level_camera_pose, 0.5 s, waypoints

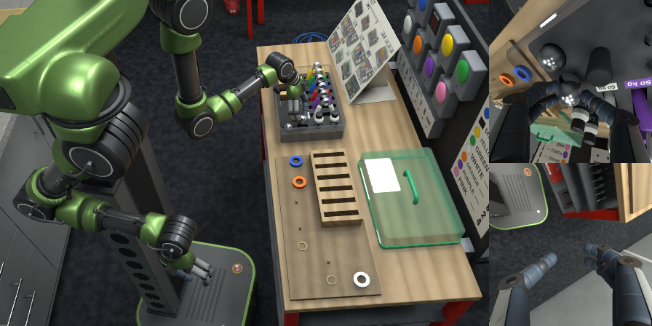R -195 1119 502, 34 94 -9, 91 -35 -24, 40, tips 0 -29 145, 12 28 146, -12 28 146. L 145 1142 1125, 21 90 -39, 50 25 83, 31, tips 0 24 144, 12 -24 147, -12 -25 146. Base. Camera 2077, -4 78 63, 100 6 0
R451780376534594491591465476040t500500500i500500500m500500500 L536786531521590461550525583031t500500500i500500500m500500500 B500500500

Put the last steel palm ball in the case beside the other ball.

R451780376534594491590465476040 L536786531522589461550524583016t500481494i500518494m500516495
